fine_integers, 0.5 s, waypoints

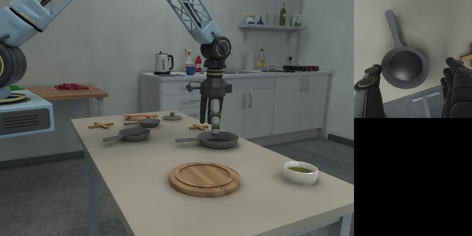R 716 -180 70, 0 1 -100, 60 80 1, 152, tips 0 -92 176, 30 91 178, 0 91 178, -30 90 178. Camera -24 -959 336, 58 78 -22, 81 -59 1
71583,-17952,6964,-9882,-29795,-180,15230,0,-9233,17562,3034,9052,17766,0,9101,17828,-3034,9024,17835

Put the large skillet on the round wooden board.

71812,-20914,6885,-9790,-29857,28,15230,0,-9309,17528,3034,9031,17759,0,9022,17833,-3034,8993,17838
